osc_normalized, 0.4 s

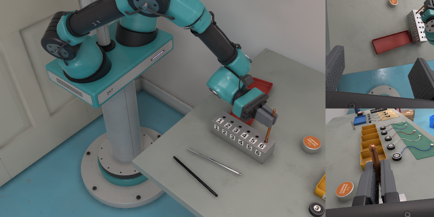R 755 -86 155, 98 -20 -6, -20 -98 1, 8. L 484 319 344, 70 -38 -61, -35 -92 18, 94. Camera 994 -824 937, -46 53 -71, 78 63 -3

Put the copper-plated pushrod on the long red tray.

[0.000, 0.000, 0.037, 0.000, 0.000, 0.000, 1.00, 0.000, 0.000, 0.000, 0.000, 0.000, 0.000, -1.00]
